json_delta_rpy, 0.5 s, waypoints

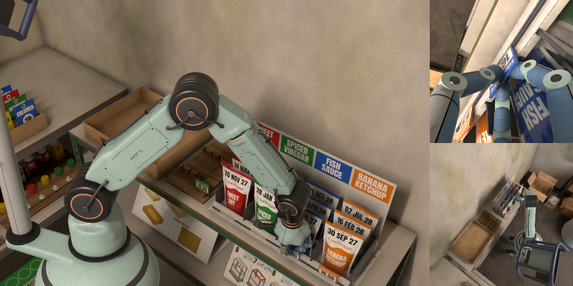R 144 -494 48, 16 -5 -99, 93 -34 17, 9, tips 0 -7 146, 13 8 146, -12 8 146. Base. Camera -719 -572 1146, 72 26 -64, 33 -94 -1

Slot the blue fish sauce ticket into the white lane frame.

{"arm": {"position": {"x": 0.2, "y": 0.0, "z": -0.2}, "grip": 0.10, "thumb": {"thumb_x": 0.0, "thumb_y": -3.0, "thumb_z": 0.4}, "index": {"index_x": 3.5, "index_y": 1.9, "index_z": 0.5}, "middle": {"middle_x": -2.9, "middle_y": 1.8, "middle_z": 0.4}}, "base": {"forward": 0.2, "left": -0.1, "turn_left": 0.0}}
